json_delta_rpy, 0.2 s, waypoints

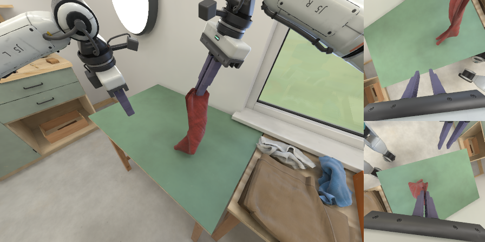R 534 -56 366, 15 29 -95, 90 36 25, 5. L 525 189 303, 26 -2 -97, -78 -59 -20, 32. Base. Head 0 41. Camera 154 0 568, 75 0 -66, 0 -100 0

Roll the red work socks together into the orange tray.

{"right": {"position": {"x": 0.2, "y": -0.2, "z": 49.0}, "rotation": {"roll": -0.4, "pitch": -0.4, "yaw": 0.1}, "grip": 0.00}, "left": {"position": {"x": 0.1, "y": 0.3, "z": 48.6}}, "base": {"forward": -0.6, "left": 0.0, "turn_left": 0.0}}
